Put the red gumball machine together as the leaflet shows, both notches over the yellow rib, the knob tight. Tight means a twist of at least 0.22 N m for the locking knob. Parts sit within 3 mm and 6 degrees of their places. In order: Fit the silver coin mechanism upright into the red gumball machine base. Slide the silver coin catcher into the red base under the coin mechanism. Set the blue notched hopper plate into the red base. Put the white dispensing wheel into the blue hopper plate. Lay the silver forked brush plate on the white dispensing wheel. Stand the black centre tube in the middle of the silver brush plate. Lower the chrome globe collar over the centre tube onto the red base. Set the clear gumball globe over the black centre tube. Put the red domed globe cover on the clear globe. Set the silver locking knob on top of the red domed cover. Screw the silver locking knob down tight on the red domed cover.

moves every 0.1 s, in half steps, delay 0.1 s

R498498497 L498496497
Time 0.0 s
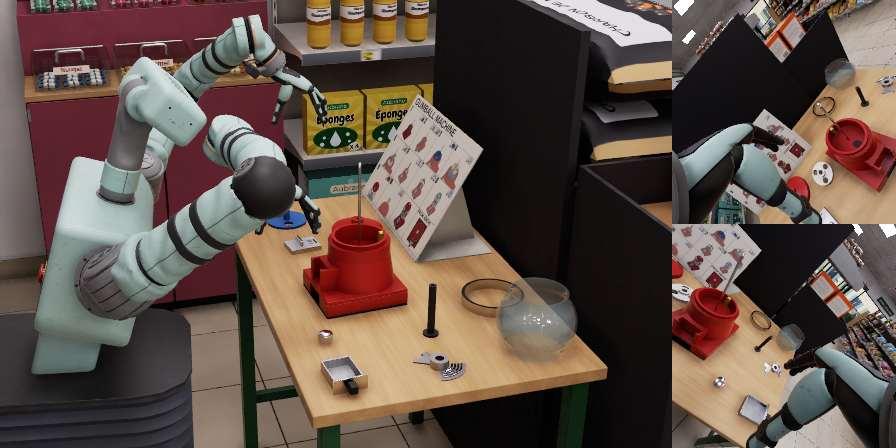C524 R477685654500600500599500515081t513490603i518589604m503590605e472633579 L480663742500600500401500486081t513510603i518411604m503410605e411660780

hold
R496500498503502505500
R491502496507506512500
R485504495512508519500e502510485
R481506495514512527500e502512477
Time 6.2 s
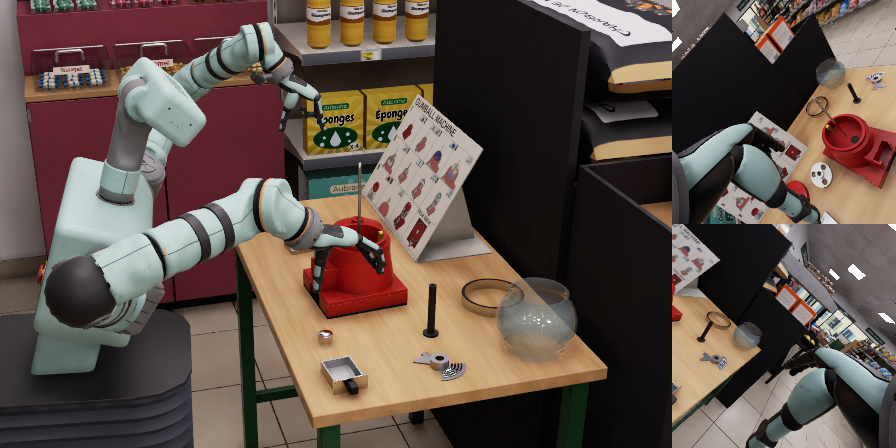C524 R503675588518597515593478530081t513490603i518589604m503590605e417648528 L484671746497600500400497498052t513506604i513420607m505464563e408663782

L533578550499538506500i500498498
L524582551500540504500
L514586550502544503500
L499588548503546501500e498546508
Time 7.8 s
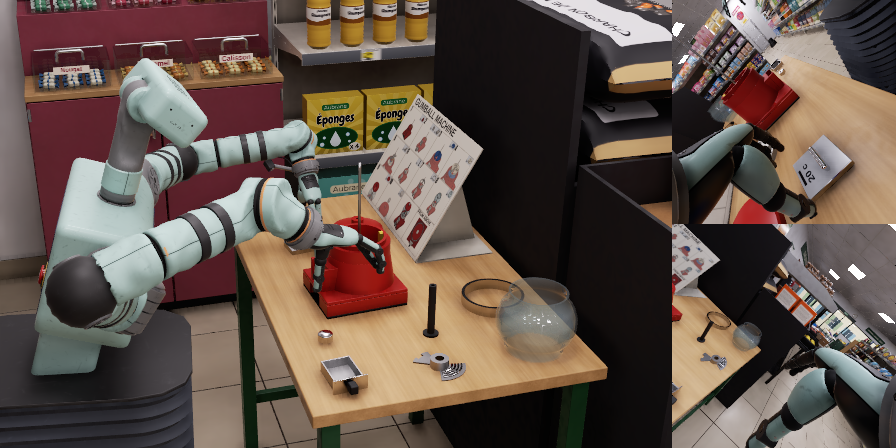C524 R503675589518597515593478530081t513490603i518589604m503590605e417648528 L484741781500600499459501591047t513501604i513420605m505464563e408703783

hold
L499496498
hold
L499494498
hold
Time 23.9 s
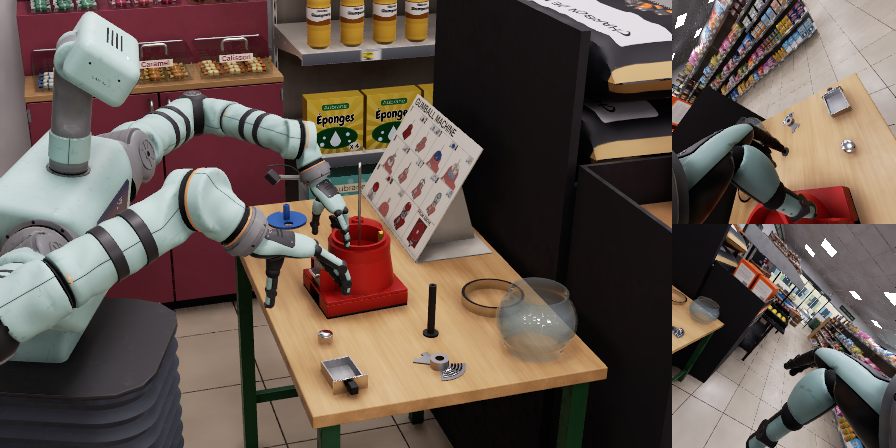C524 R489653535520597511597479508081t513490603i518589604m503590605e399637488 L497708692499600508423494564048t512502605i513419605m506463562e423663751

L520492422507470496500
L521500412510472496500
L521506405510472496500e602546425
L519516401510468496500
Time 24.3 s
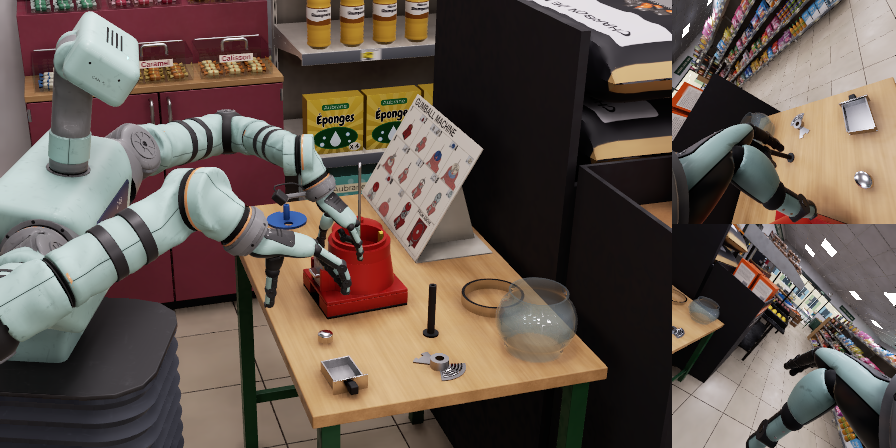C524 R489653536520597511597479508081t513490603i518589604m503590605e399637488 L502707673498599515410492543048t512502605i513419605m506463562e442670742

L514528400511466495500
L509542403514464492500
L507552411514462492500
L501566422513458490500
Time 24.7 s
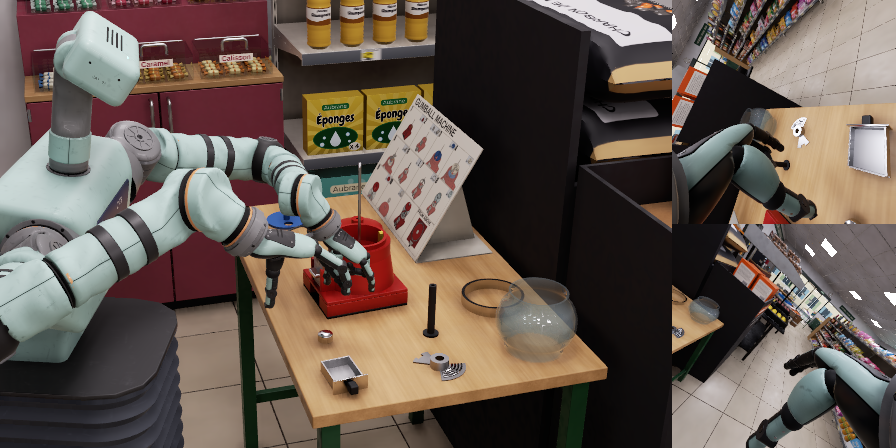C524 R489653535520597511597479508081t513490603i518589604m503590605e399637488 L506715651498597524402494517048t512502605i513419605m506463562e462677721

L496578429513454490500
L496584439514454492500
L493586450513454494500
L494572468510460496500
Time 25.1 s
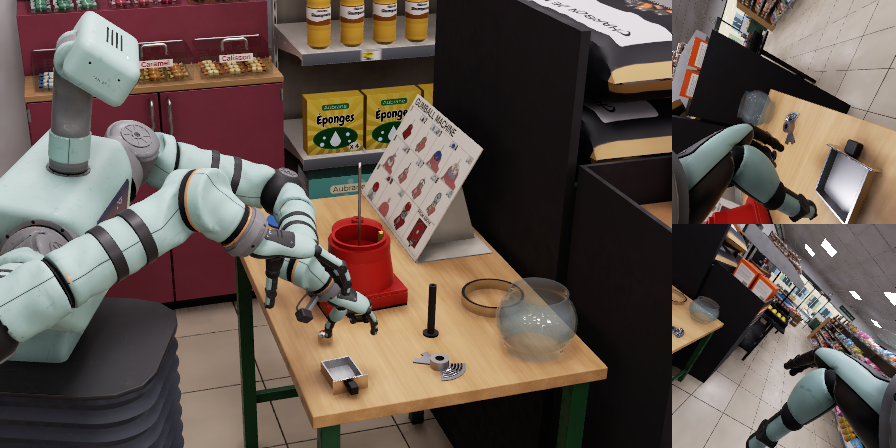C524 R489653535520597511597479508081t513490603i518589604m503590605e399637488 L506732636494594533401500483048t512502605i513419605m506463562e472684695

L495552484507470500500
L496528498503482501500
L495508503500494500500
hold
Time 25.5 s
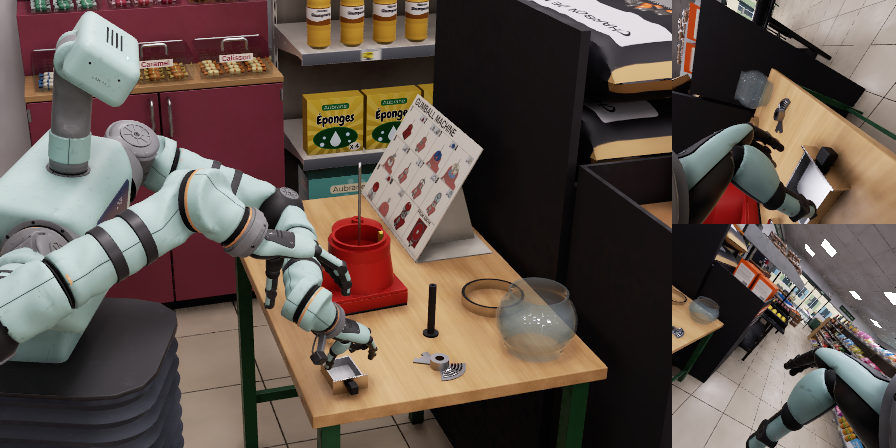C524 R489653535520597511597479508081t513490603i518589604m503590605e399637488 L505741633489593536407502464048t512502605i513419605m506463562e472689682

hold
hold
hold
L499498503
hold
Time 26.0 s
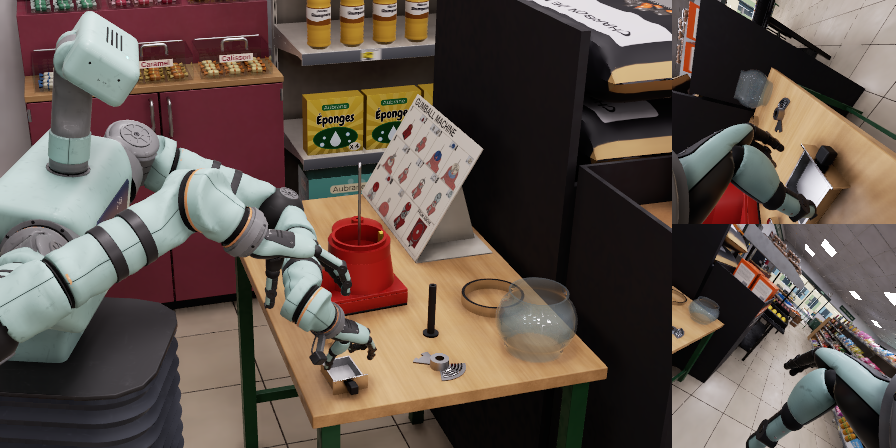C524 R489653535520597511597479508081t513490603i518589604m503590605e399637488 L505742633489593536406502465048t512502605i513419605m506463562e472689682

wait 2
Lm500500501
Lt500502500i501497500m499500510
Lt500505500i503494500m498492528
Lt500507499i505493499m498468539
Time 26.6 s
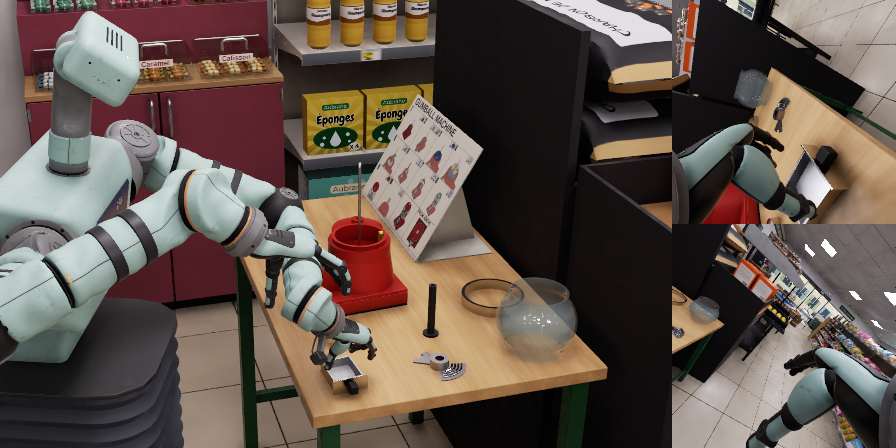C524 R489653535520597511597479508081t513490603i518589604m503590605e399637488 L505742633489593536406502465049t512502605i513418605m505464565e472689682

Lt500506499i504495499m499450532
Lm500455515
Lm500477502
Lm500490499
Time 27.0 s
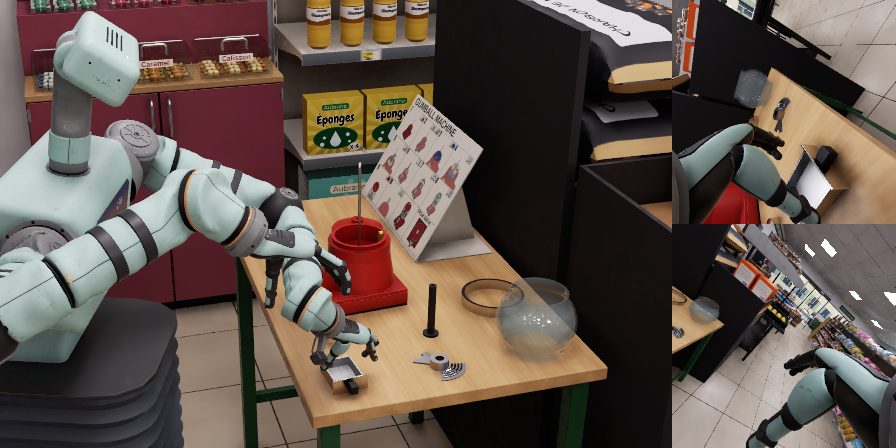C524 R489653535520597511597479508081t513490603i518589604m503590605e399637488 L505742633489593536406502465081t512509604i517413605m503420606e472689682

hold
hold
hold
L496510500t500492501i500505501m500505500
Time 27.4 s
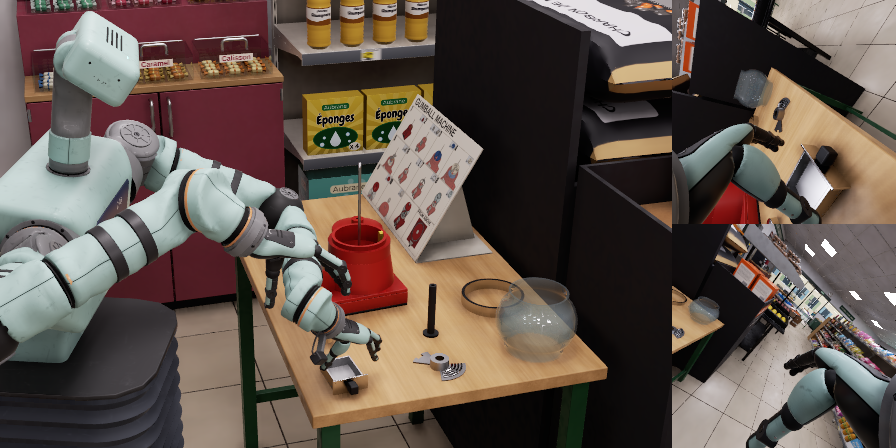C524 R489653535520597511597479508081t513490603i518589604m503590605e399637488 L505742633489593536406502465081t512510603i518412605m503410605e472689682

L493522497i500505501
L493528497t500494501i500504500m500505500
L493526497i500500499m500505500
L496524500i500498498
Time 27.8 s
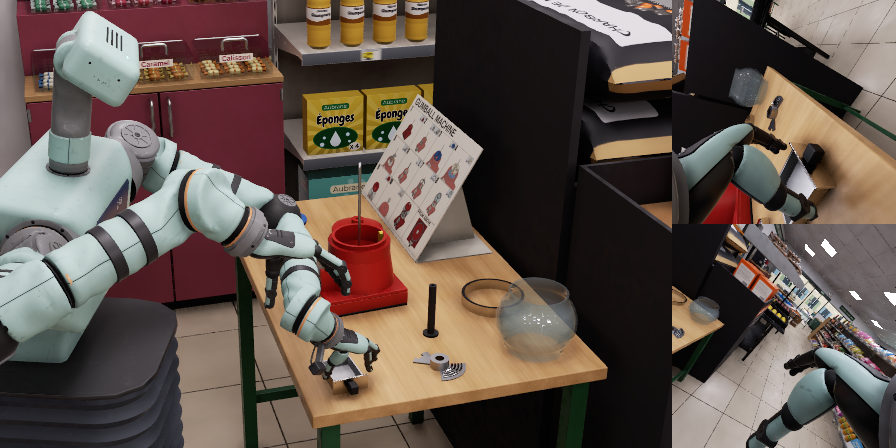C524 R489653535520597511597479508081t513490603i518589604m503590605e399637488 L505746632488593536407502465073t513503604i517420607m503415605e470692681

L497520502i500497498
L498510501t500497500i500494498
L498500501t500492501i500497499m500502500
Lt500488501i500501500m500503500
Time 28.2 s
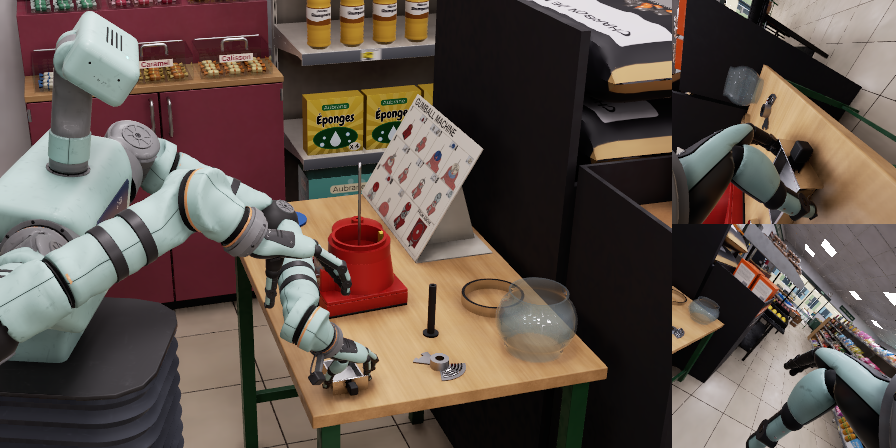C524 R489653535520597511597479508081t513490603i518589604m503590605e399637488 L504751632488593536407502465069t513501605i517420607m503419605e469694680

Lt501489500i500503500m500504500
Lt500505499i501493498
Li501490497m500505500
Lm500505500
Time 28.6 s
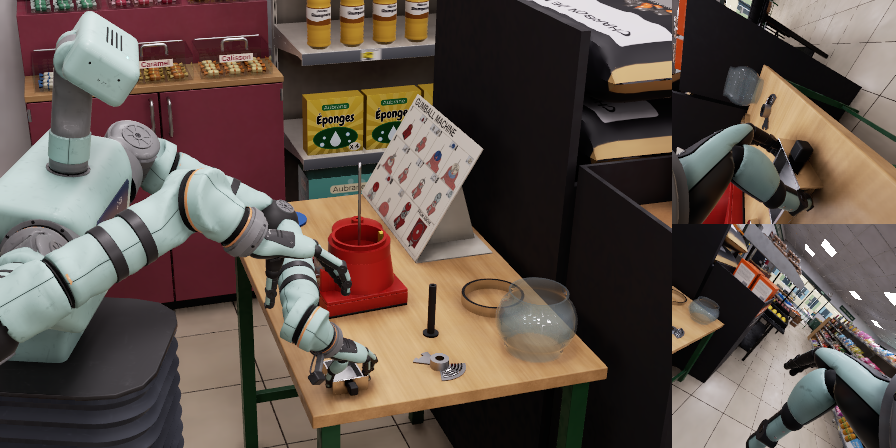C524 R489653535520597511597479508081t513490603i518589604m503590605e399637488 L504751632488593536406502465061t513496605i517422607m503422605e469694680

Lm500505500
Lm500505500
Lm500505500
Lm500505500
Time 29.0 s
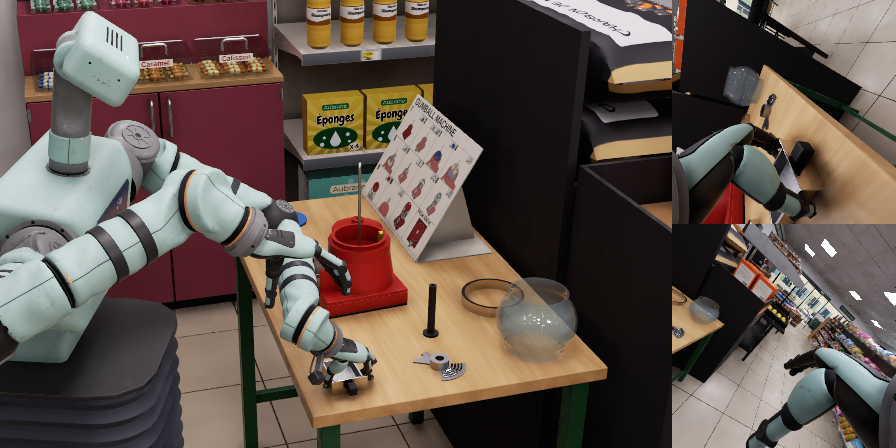C524 R489653535520597511597479508081t513490603i518589604m503590605e399637488 L504751632489593536406502465066t512501604i518417606m503429605e469694680

Lm500505500
Lm500502500
Lt500493501i500501500
Lt501486501i500504501m500503499
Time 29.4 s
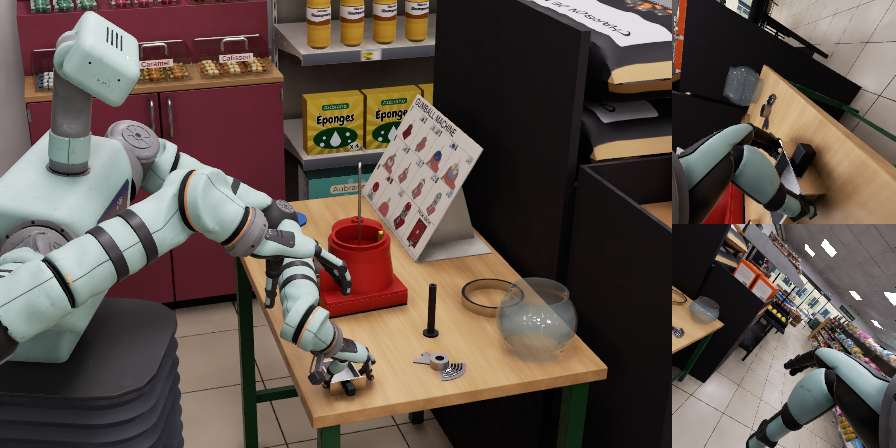C524 R489653535520597511597479508081t513490603i518589604m503590605e399637488 L504751632489593536406502465065t512502604i518417606m504432605e469694680

Lt501481500i500507501m500505499
L498494501t500485500
L498478501500502500500i500503500m500510498
L497458502498504501500t499487500m500511498
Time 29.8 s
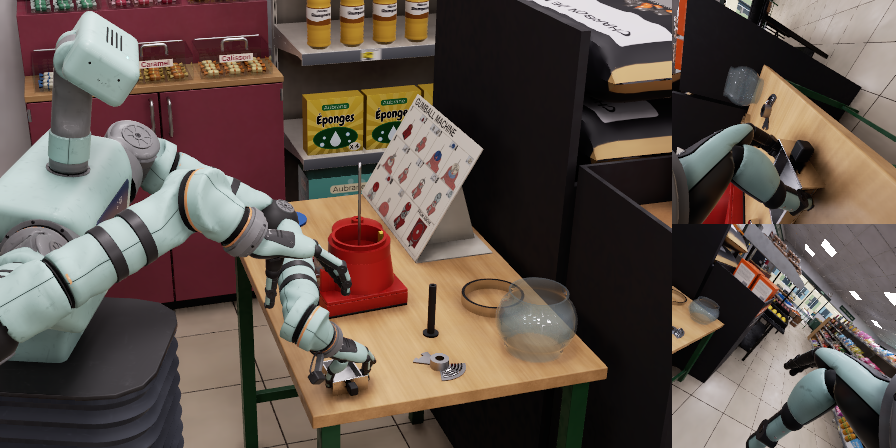C524 R489653535520597511597479508081t513490603i518589604m503590605e399637488 L504750632488593536406502465056t513496605i517425608m503429605e469694680

L494434509497512502500
L491414515495522503500i500499499
L483404527494532509500e518438564
L475408539491538515500
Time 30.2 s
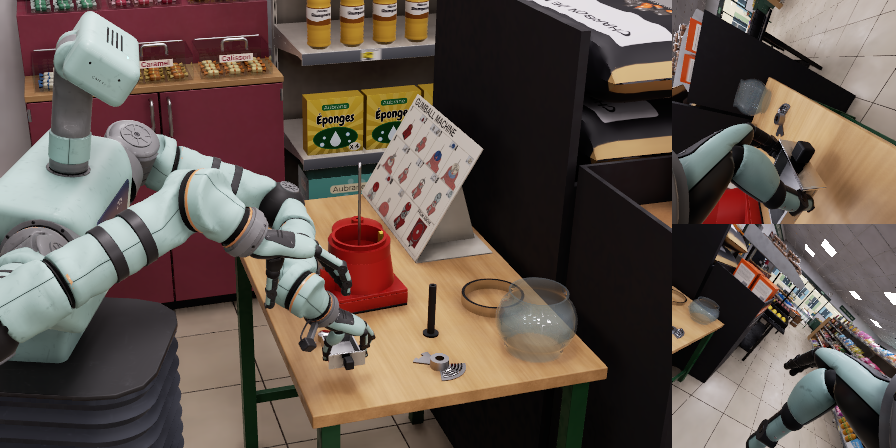C524 R489653535520597511597479508081t513490603i518589604m503590605e399637488 L503735634491594534403499477056t513497605i517426608m503431605e472687686

L467416553488540522500
L463426565487544525500
L464444571482544520500
L467460572477542516500
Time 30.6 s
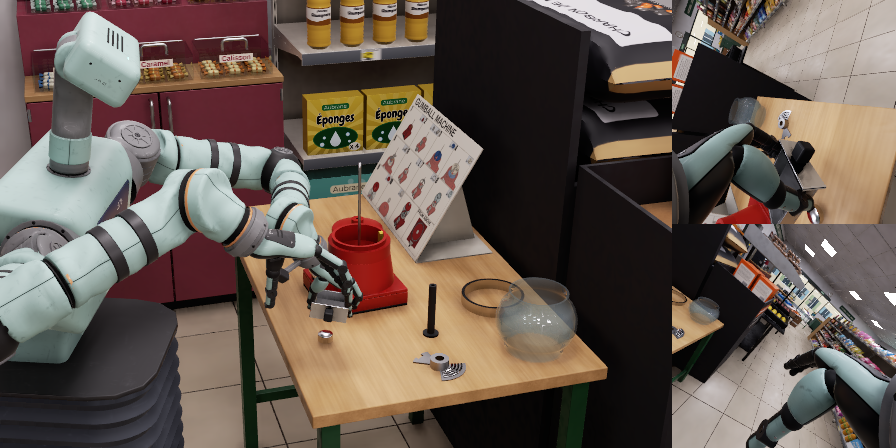C524 R489653535520597511597479508081t513490603i518589604m503590605e399637488 L496718646487595528402484510056t513497605i517426608m503431605e470678707

L472474569473540510500e417526605
L479484565469536507500e407528593
L481492561469534507500
L482498558470534504500
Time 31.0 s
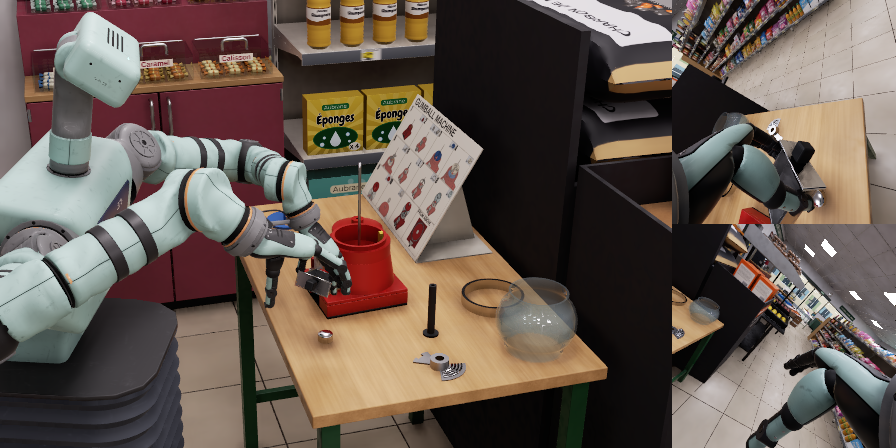C524 R489652535520597511597479508081t513490603i518589604m503590605e399637488 L491714659486598510411483542056t513497605i517426608m503431605e452682731

L478504560474532504500t498485499
L473508563478532502500
L465516566485534498500e408508540
L457524571493534493500e407510532
